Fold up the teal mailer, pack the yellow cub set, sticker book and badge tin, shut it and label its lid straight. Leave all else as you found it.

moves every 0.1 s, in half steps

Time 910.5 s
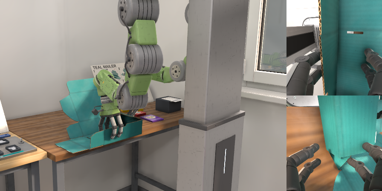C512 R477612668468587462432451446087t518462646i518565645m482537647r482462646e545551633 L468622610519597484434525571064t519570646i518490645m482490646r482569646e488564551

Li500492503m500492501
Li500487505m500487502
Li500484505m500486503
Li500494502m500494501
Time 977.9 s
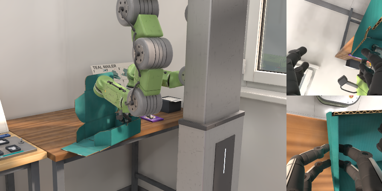C512 R481620656485598491444484419004t518486643i518506642m482507642r482487642e554554618 L496601627560562550424525560110t518562647i518437647m482437647r482563647e500564531

Rt501513494i499482490m499482492r499519491 L438490507487500529500t500495500i500512500m500512500r500489500
L436500516484498533500t500495500i500512500m500512500r500489500
L436504517482498536500t500494500i500511500m500511500r500489500
Ri499482490m499482491r499519491 L438504519482498538500t500493500i500505500m500505500r500495500
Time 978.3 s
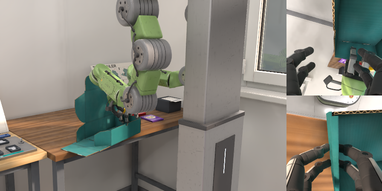C512 R481620656485598491444484419004t519486643i518506642m482507643r482488642e554554618 L484600629547576545420515558090t518556647i518450647m482450647r482552647e495563538

L438506519482498538500t500492500i500504500m500504500r500495500
L449520521482498534500i500501500m500501500r500499500
L461536521483498527500t500495500i500515499m500515499r500485499
L480552522485498521500t500501500i500501500m500501500r500498500
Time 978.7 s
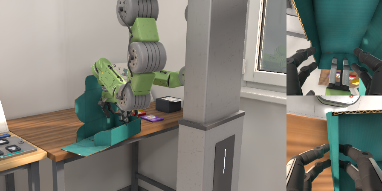C512 R481620656485598491444484419004t519486643i518506642m482507643r482488642e554554618 L470605633524592532417502556075t518547647i518456647m482456646r482544647e491563546

L494560521488500514500t500501500i500501500m500501500r500498500
L501562518490500510500t500498500i500494500m500494500r500506500
L503560516491500506500
L504552509493500505500
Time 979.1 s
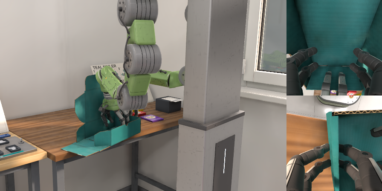C512 R481620656485598491444484419004t519486643i518506642m482507643r482488642e554554618 L469617637517595525417500556074t518547647i518457646m482457646r482543647e489565551

L503546504r500501500
L502540502
L500534500
L502530498i500501501
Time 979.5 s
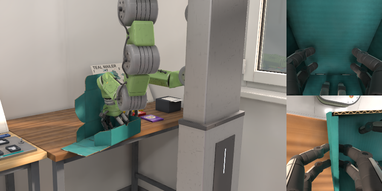C512 R481620656485598492444484419004t519486643i518506642m482507643r482487642e554554618 L469625639515596523417499556074t518543646i518453645m482456646r482545646e488565553

Li500503502
hold
Lt500503501i500505503
R506512497500500498500t500512494i499483491m499484492r499517492 Lt500504501
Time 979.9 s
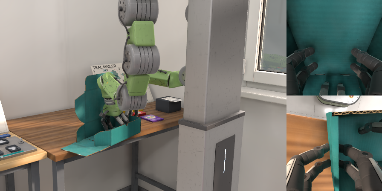C512 R481620656484598492444484419004t519486643i518506642m482507643r482488642e554554619 L469625639514596523417499556074t518542646i518452645m482456646r482545646e488565553

R508508499505498505500t500510495i499486492m499486494r499514494 Li500506504
R508506501512498510500t500508496i499488494m499488495r499512495 Li500506504
R507504503517498513500t500507497i499489495m499490496r499512496 Lt500505501i500507504
R507502505517498513500t500506498i499490496m499490496r499511496
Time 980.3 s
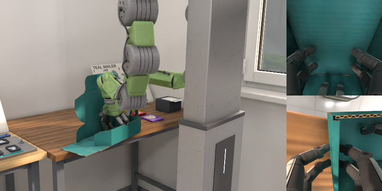C512 R481620656479598498446486417004t519487643i518507642m482507643r482487643e559555615 L469624639515596522417500556074t518543646i518453646m482456646r482545646e488565554

R505502505519500515500t500505498i499490496m499490496r499511496 L505530495t500505501i500508503
R501502506519500515500t500504499i499489496m499489495r499510496 Lt500505501
R499504506519500517500t500503499i499489495m499489494r499509496
R497504507519502517500t500502499i499489495m499489494 Lt501505500
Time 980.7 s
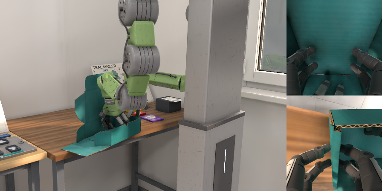C512 R481620656469595509447491416004t519487642i518508643m482508645r482488643e566556610 L469624638515596522417500556074t518544647i518454647m482456646r482545646e488565554

R495504509519502517500i499489495m499489494 Li500507502
R494502509519502517500i499490496m499489494
R494502511520504519500t500502500i499490497m499490495r499508496
R492502512520504519500i499491497m499490495r499508496
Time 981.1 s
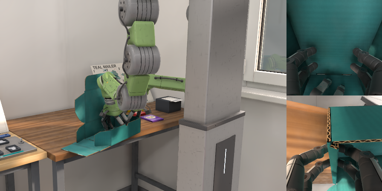C512 R480620657458588523446496416005t519487642i518508642m482508644r482488643e574557607 L469624638515596522417501556074t519546647i518456646m482456646r482545646e488565554

R492502512520504519500i499491497m499489495r499508496
R492502512517502517500i499490496m499489494r499508496 Lt500503500
R492500510512502512500m499489494r499508496 Lt500502500
Rm499489494r499508496
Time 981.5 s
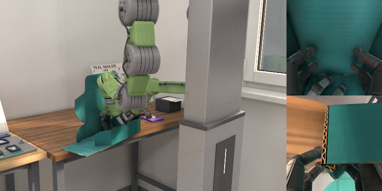C512 R480621657450580532445499417005t519487643i518508642m482509644r482488643e579557605 L469624639515596522417501556074t519546646i518457646m482456646r482545646e488565554

Ri499491497m499489494r499508496 Li500504502
Rr499508496 Lt499501501i500504503
R492498512r499508496 Lt499500501
R486498515500498500500 Li500503503
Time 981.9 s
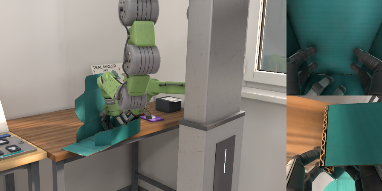C512 R480621657450580534444500417005t519487643i518508642m482508644r482488643e580557605 L469624639515596522417501555074t519546647i518456646m482456646r482545646e488565554

R481496520500496500500
R479496520 Lt500499500
R481496520503500504500 Lt500498500i500501502
R485498517506500509500t500502499m499488494 Lt500497500i500499502
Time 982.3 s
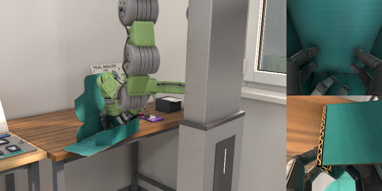C512 R477621659449579533446499416005t519487643i518508642m482509644r482488642e577558606 L469624640516596523417501555071t518548647i518460647m482456646r482545646e488565554

R486500515508500513500 Lt500496500i500497502
R490502512511500514500r500506497 Li500496502
R494504509510502512500i500492497 Lt500495499i500494502
R497508507508502511500 Li500492502
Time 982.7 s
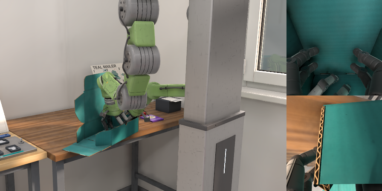C512 R477621659442573537446500416005t519486643i518507642m482509644r482488642e580558605 L469624640516596523417501555068t518545646i518461646m482456646r482545646e488565554

R499510506506500511500t500502500 Lt500496500i500491503
R501514506506500509500 Li500490503
R503516504505500507500i500493498 Li500490503
Li500489502
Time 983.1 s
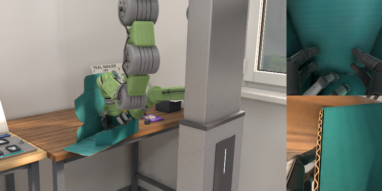C512 R476622659438567540446499416005t519486643i518507642m482509643r482488642e582559604 L469624640516596523417501555067t518543647i518460646m482456646r482545646e488565554

Li500488502
Lt501499500i500487502
Li500486502
R503514504 Lt501500500i500485502
R503518504502500502500t500503499 Lt500501500i500484502
R503522504503500504500 Li500483502
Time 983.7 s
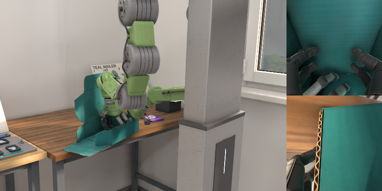C512 R476622659437567540446499416005t519486643i518507642m482508643r482488642e582559604 L469624640516596523417500555067t519543646i518460646m482456646r482545646e488565554

hold
Ri500492497r500506499 Lt500502500i500481502
R503520506502500500500 L504530487500500502500
Li500479501
Rr500506498 Li500478501
hold
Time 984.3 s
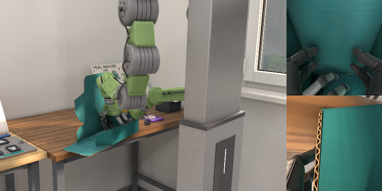C512 R476622659437566540446499416005t519486643i518507642m482508643r482488643e583559604 L469624640516596523416501555069t518545646i518460646m482456646r482545646e488565555

R503524506503500504500 Li500477500
R503528506505500505500 Li500476500
Li500475500
R503530506 Li500474500
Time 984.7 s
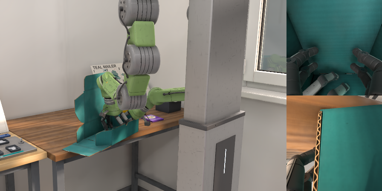C512 R476622659436566540446499416005t519485644i518506642m482508643r482487643e583559604 L469624640516596523416500555069t518545646i518460646m482456646r482545646e488565555

Rm500490496
Li500473499
hold
R505534507507502507500 Li500472499
R505536505508502509500
R505538505 Li500471498
